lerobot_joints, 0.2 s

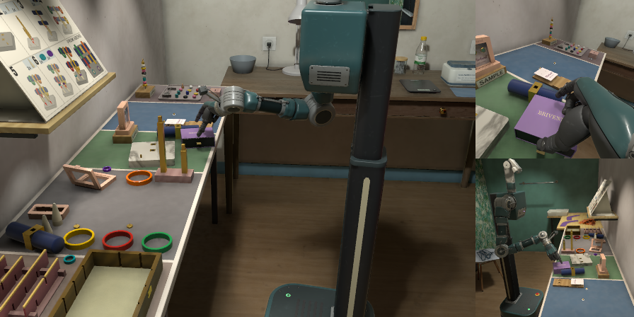R joints -2 21 -24 116 -33 -84 104, 494 -206 74, 53 3 -85, 35 -92 19, 56, tips 15 -1 124, 15 96 126, 6 44 75, -10 40 66, -21 39 59. Torso joints 767. Base. Camera -13 1354 707, 20 -88 -42, -97 -22 0
{"j1.pos": -1.6, "j2.pos": 20.8, "j3.pos": -24.2, "j4.pos": 116.5, "j5.pos": -33.1, "j6.pos": -83.5, "j7.pos": 103.6, "grip.pos": 59, "thumb_x.pos": 15.0, "thumb_y.pos": -1.4, "thumb_z.pos": 124.4, "index_x.pos": 14.9, "index_y.pos": 95.9, "index_z.pos": 125.5, "middle_x.pos": 6.2, "middle_y.pos": 43.7, "middle_z.pos": 74.6, "ring_x.pos": -9.5, "ring_y.pos": 39.8, "ring_z.pos": 65.9, "little_x.pos": -20.6, "little_y.pos": 39.2, "little_z.pos": 59.4, "t1.pos": 767.1, "forward.pos": 0.0, "left.pos": 0.0, "turn_left.pos": 0.0}

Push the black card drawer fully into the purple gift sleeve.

{"j1.pos": -0.2, "j2.pos": 19.1, "j3.pos": -24.8, "j4.pos": 121.2, "j5.pos": -33.8, "j6.pos": -88.8, "j7.pos": 99.6, "grip.pos": 75, "thumb_x.pos": 14.7, "thumb_y.pos": -12.5, "thumb_z.pos": 122.7, "index_x.pos": 14.9, "index_y.pos": 105.9, "index_z.pos": 123.5, "middle_x.pos": 5.4, "middle_y.pos": 43.7, "middle_z.pos": 74.2, "ring_x.pos": -9.6, "ring_y.pos": 39.7, "ring_z.pos": 65.9, "little_x.pos": -21.0, "little_y.pos": 39.3, "little_z.pos": 59.2, "t1.pos": 767.1, "forward.pos": 0.1, "left.pos": -0.1, "turn_left.pos": 0.0}
